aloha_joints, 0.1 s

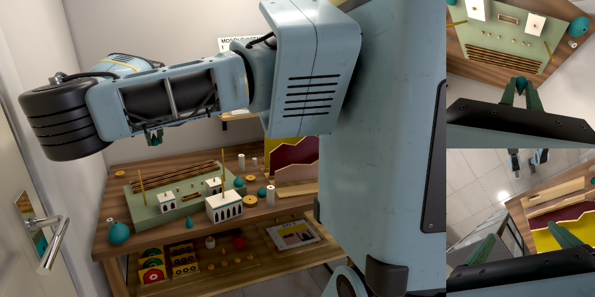R joints 100 38 -82 125 -86 96 -93, 341 -132 280, 0 0 -100, 0 100 0, 110. L joints 119 110 -109 124 -109 76 -142, 305 551 223, 32 13 -94, -38 93 -1, 21. Torso joints 506. Base. Camera -433 388 513, 91 -4 -41, -7 -100 -5
[2.078, 1.927, -1.910, 2.168, -1.896, 1.322, -2.470, 0.19, 1.745, 0.668, -1.431, 2.182, -1.499, 1.684, -1.624, 1.00, 0.506, 0.000, 0.000, 0.000]

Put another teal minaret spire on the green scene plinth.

[2.063, 2.098, -1.868, 2.202, -1.883, 1.334, -2.614, 0.00, 1.746, 0.667, -1.431, 2.182, -1.499, 1.685, -1.623, 1.00, 0.506, 0.000, 0.000, 0.000]
